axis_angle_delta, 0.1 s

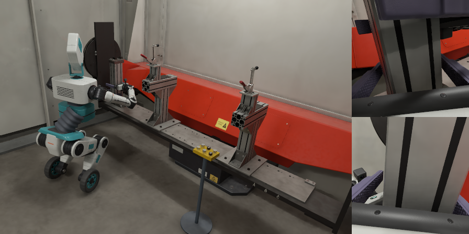R 611 49 225, 18 98 1, 98 -18 0, 128. L 632 -23 134, 69 -72 3, -72 -69 0, 128. Base. Camera -1538 -1502 1043, 85 33 -41, 39 -92 7

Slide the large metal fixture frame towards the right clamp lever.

right position: -2.7 1.1 1.0; rotation: 0.11 -0.57 0.81 3.8
left position: -2.5 -2.1 0.8; rotation: 0.25 -0.49 -0.83 3.8
base: 0.0 0.0 0.0
